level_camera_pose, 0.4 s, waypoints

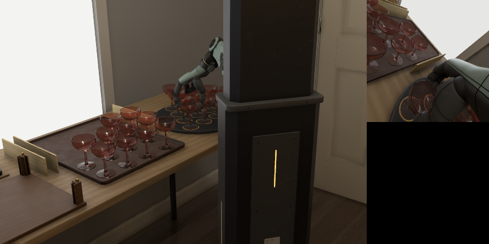R 9 610 1828, 0 100 0, -95 0 31, 75, tips 20 8 149, 30 103 150, 8 102 150, -13 52 67. Camera 1509, -1 35 94, 100 3 0
R502653707500600500405500531075t500500500i500500500m500500500r500500500

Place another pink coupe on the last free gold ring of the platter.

R502652707500600500405500531080t500496500i500503500m500503500
